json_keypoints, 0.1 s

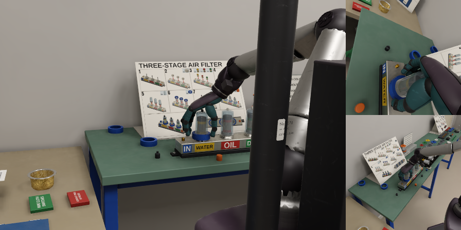R 530 -55 71, -1 -1 -100, 59 81 -1, 63, tips 15 8 124, 21 86 125, 4 86 126, -13 86 121, -27 88 109. Base. Camera -508 519 409, 88 -41 -23, -41 -91 2
{"arm": {"points": [530.2, -53.8, 190.6, 505.0, -88.7, 71.1, 554.2, -21.9, 70.0], "thumb": [15.3, 7.7, 124.2], "index": [21.2, 85.6, 125.4], "middle": [4.1, 85.9, 125.7], "ring": [-12.7, 85.7, 121.4], "little": [-27.5, 87.6, 109.4]}, "base": [0.0, 0.0, 0.000]}

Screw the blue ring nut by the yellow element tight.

{"arm": {"points": [529.3, -58.8, 188.9, 519.8, -94.5, 68.9, 538.7, -23.3, 68.9], "thumb": [15.2, 12.1, 124.3], "index": [21.2, 81.5, 125.4], "middle": [4.1, 81.7, 125.7], "ring": [-12.7, 81.4, 121.4], "little": [-27.6, 83.8, 109.2]}, "base": [0.1, -0.2, 0.000]}
